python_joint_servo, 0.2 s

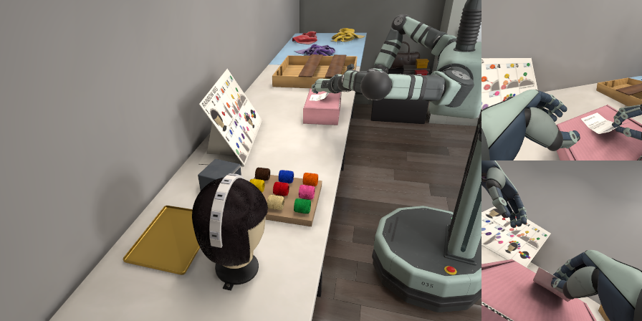R joints 115 33 19 118 -53 44 -69, 562 -100 123, 57 48 -66, 74 5 67, 0, tips 13 37 103, 17 45 105, 4 46 105, -10 47 101. L joints 109 47 66 117 15 25 -11, 554 38 182, 18 -77 -60, -98 -12 -14, 37, tips 12 -15 104, 17 -64 105, 3 -64 105, -11 -65 102. Torso joints 639. Base. Camera 120 1556 769, 43 -74 -51, -88 -46 -8
right.servo_j([2.006, 0.585, 0.326, 2.062, -0.919, 0.768, -1.201])
right.gripper.move(0.000)
right.move_thumb(0.013, 0.037, 0.103)
right.move_index(0.017, 0.045, 0.105)
right.move_middle(0.004, 0.046, 0.105)
right.move_ring(-0.010, 0.047, 0.101)
left.servo_j([1.910, 0.825, 1.148, 2.037, 0.268, 0.433, -0.192])
left.gripper.move(0.037)
left.move_thumb(0.012, -0.015, 0.104)
left.move_index(0.017, -0.064, 0.105)
left.move_middle(0.003, -0.064, 0.105)
left.move_ring(-0.011, -0.065, 0.102)
torso.move(0.639)
base.move(0.000, 0.000, 0.000)

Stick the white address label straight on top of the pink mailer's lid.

right.servo_j([2.003, 0.582, 0.327, 2.060, -0.919, 0.769, -1.200])
right.move_thumb(0.014, 0.046, 0.099)
right.move_index(0.017, 0.039, 0.102)
right.move_middle(0.004, 0.043, 0.103)
right.move_ring(-0.010, 0.047, 0.102)
